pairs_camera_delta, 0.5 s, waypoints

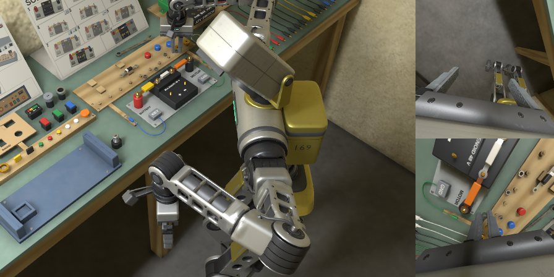R -110 -315 1998, -5 64 76, -100 -1 -5, 12. L -93 198 1350, -4 64 76, -5 -77 64, 110. Base. Camera 2279, 4 -64 -76

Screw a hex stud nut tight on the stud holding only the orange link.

R: position x=+32 y=+5 z=-10 rotation rx=+2.3 ry=-36.8 rz=-44.2 grip=-12 | L: position x=+0 y=+0 z=+0
